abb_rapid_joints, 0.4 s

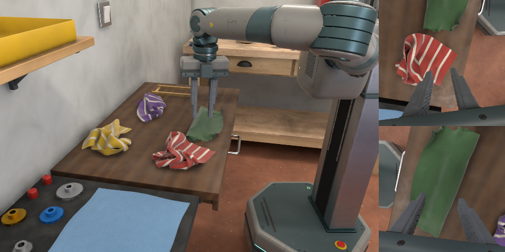R joints 93 4 -88 95 -87 92 3, 533 100 889, 0 -1 -100, 100 -4 0, 64. L joints 122 56 -116 111 106 -84 -34, 549 341 958, 2 -1 -100, -99 -10 -1, 36. Torso joints 595. Base. Camera 594 1177 1333, -1 -89 -45, -100 1 1
T_ROB_R: MoveAbsJ [93.3,4.1,-87.9,94.6,-86.7,92.3,3.0], vmax, fine, tool0;
T_ROB_R: g_MoveTo 63.7;
T_ROB_L: MoveAbsJ [122.1,56.2,-115.9,110.8,106.3,-84.2,-34.1], vmax, fine, tool0;
T_ROB_L: g_MoveTo 35.7;
Set_torso [594.5];
Set_base [0.0,0.0,0.0];

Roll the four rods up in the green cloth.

T_ROB_R: MoveAbsJ [92.4,2.9,-88.6,92.2,-87.8,91.2,9.1], vmax, fine, tool0;
T_ROB_L: MoveAbsJ [121.4,55.5,-115.2,108.5,107.3,-86.1,-41.5], vmax, fine, tool0;
